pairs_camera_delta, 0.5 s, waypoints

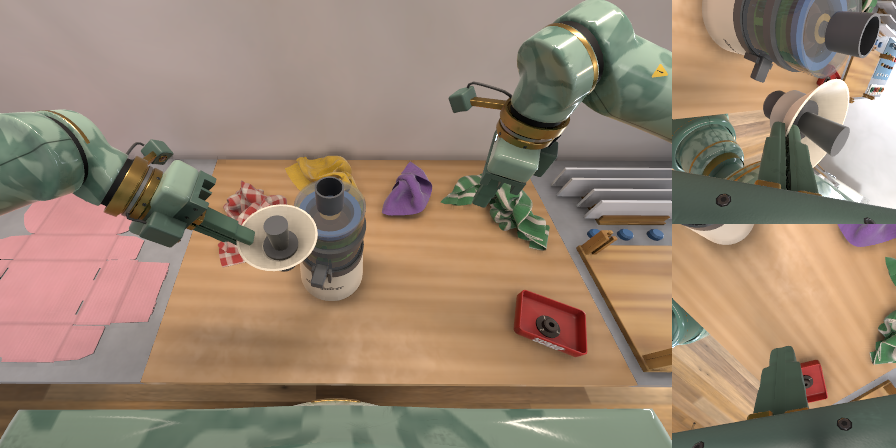R 227 -41 458, 0 58 82, 44 -73 52, 0. L -129 18 408, 69 41 59, 72 -41 -56, 1. Base. Head 0 54. Camera 662, 0 -58 -81

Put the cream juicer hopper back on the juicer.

R: position x=+0 y=+0 z=+0 grip=+1 | L: position x=+47 y=-101 z=-24 rotation rx=+0.0 ry=+0.3 rz=-0.2 grip=-1 | base forward=+0 left=+0 turn_left=+0.0
